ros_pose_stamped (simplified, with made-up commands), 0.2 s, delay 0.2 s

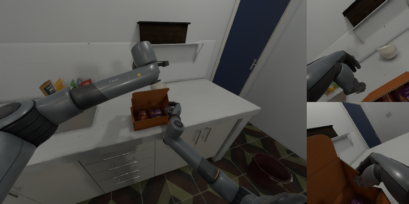R 631 -281 123, 95 20 -26, 25 -95 17, 0, tips 17 40 123, 24 55 125, 6 52 124, -14 43 56. L 658 -123 304, 32 -1 -95, -95 -2 -32, 43, tips 17 -17 123, 26 -77 125, 6 -76 125, -13 -41 66. Base. Head -17 34. Camera 134 -26 519, 79 -24 -56, -30 -96 0
right_pose: {position: {x: 0.6315, y: -0.2812, z: 0.1230}, orientation: {x: -0.780, y: -0.152, z: -0.608, w: 0.008}}
right_gripper: {position: 0.0000}
right_thumb: {thumb_x: 0.0172, thumb_y: 0.0402, thumb_z: 0.1231}
right_index: {index_x: 0.0242, index_y: 0.0550, index_z: 0.1249}
right_middle: {middle_x: 0.0056, middle_y: 0.0521, middle_z: 0.1235}
right_ring: {ring_x: -0.0136, ring_y: 0.0428, ring_z: 0.0564}
left_pose: {position: {x: 0.6576, y: -0.1228, z: 0.3042}, orientation: {x: -0.705, y: 0.691, z: -0.119, w: 0.108}}
left_gripper: {position: 0.0431}
left_thumb: {thumb_x: 0.0168, thumb_y: -0.0170, thumb_z: 0.1234}
left_index: {index_x: 0.0263, index_y: -0.0767, index_z: 0.1246}
left_middle: {middle_x: 0.0056, middle_y: -0.0765, middle_z: 0.1246}
left_ring: {ring_x: -0.0131, ring_y: -0.0405, ring_z: 0.0663}
base: {forward: 0.0000, left: 0.0000, turn_left: 0.000}
head: {pan: -0.300, tilt: 0.597}

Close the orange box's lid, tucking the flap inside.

right_pose: {position: {x: 0.6324, y: -0.2807, z: 0.1205}, orientation: {x: -0.781, y: -0.155, z: -0.605, w: 0.009}}
right_thumb: {thumb_x: 0.0187, thumb_y: 0.0724, thumb_z: 0.1060}
right_index: {index_x: 0.0224, index_y: 0.0327, index_z: 0.1142}
right_middle: {middle_x: 0.0056, middle_y: 0.0432, middle_z: 0.1192}
right_ring: {ring_x: -0.0135, ring_y: 0.0428, ring_z: 0.0563}
left_pose: {position: {x: 0.6406, y: -0.1733, z: 0.2802}, orientation: {x: -0.701, y: 0.696, z: -0.110, w: 0.109}}
left_gripper: {position: 0.0435}
left_thumb: {thumb_x: 0.0165, thumb_y: -0.0167, thumb_z: 0.1240}
left_index: {index_x: 0.0258, index_y: -0.0767, index_z: 0.1246}
left_middle: {middle_x: 0.0056, middle_y: -0.0765, middle_z: 0.1249}
left_ring: {ring_x: -0.0133, ring_y: -0.0405, ring_z: 0.0664}
